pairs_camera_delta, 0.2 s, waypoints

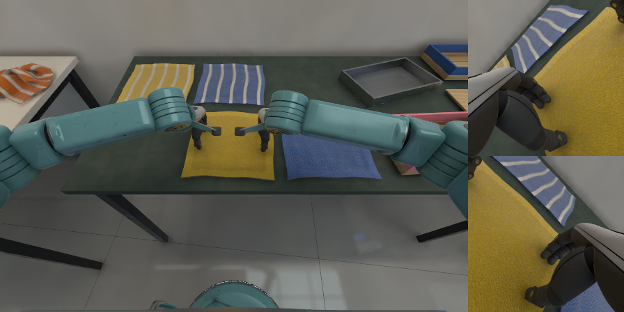R 86 -51 583, 0 58 82, 5 -82 58, 52, tips 15 14 124, 21 80 125, 4 81 126. L -100 -58 589, 0 58 82, -5 82 -57, 52, tips 15 -14 124, 21 -80 125, 4 -81 125. Base. Head 0 55. Camera 468, 0 -57 -82

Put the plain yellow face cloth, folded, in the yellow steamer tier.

R: position x=+0 y=+2 z=+2 grip=-1 thumb thumb_x=+0 thumb_y=+0 thumb_z=+0 index index_x=+0 index_y=+0 index_z=+0 middle middle_x=+0 middle_y=+0 middle_z=+0 | L: position x=+0 y=+2 z=+2 grip=+1 thumb thumb_x=+0 thumb_y=+0 thumb_z=+0 index index_x=+0 index_y=+0 index_z=+0 middle middle_x=+0 middle_y=+0 middle_z=+0
